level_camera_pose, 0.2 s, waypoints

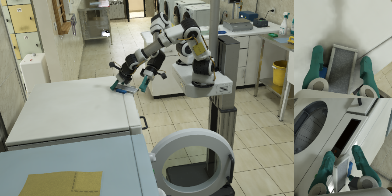R -54 602 1317, -45 69 -56, -12 -68 -73, 34. L -193 608 1388, -51 79 35, 57 0 82, 72. Camera 1798, -2 45 89, 100 5 0
R487650579455569444488432427034 L452652597449579535557500582072

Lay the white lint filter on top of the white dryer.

R487651579455569444488432427034 L451652597449579535557500582038
